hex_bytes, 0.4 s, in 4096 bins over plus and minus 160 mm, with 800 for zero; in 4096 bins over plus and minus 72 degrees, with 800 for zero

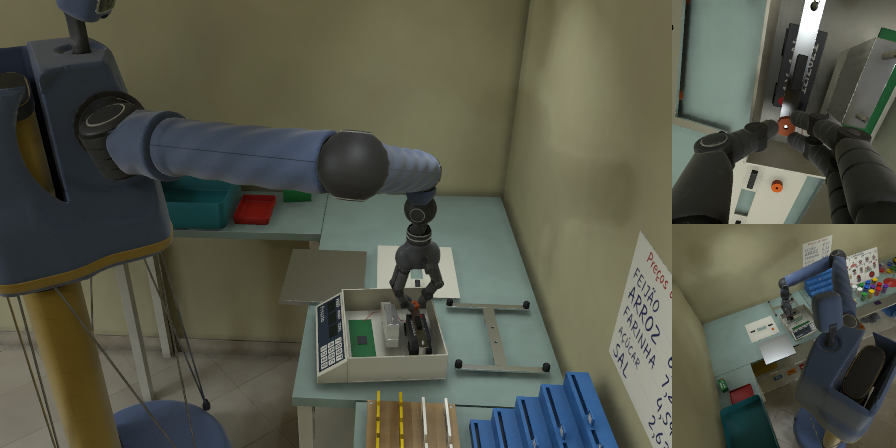R 194 960 1308, 1 100 0, -98 1 -20, 12, tips 0 -18 176, 15 17 178, -15 15 178. Base. Camera 1048, 0 49 87, 100 1 0

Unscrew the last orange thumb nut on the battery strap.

7EB8097FE7FE7F6354FFE80080080080080080080080E806800800800
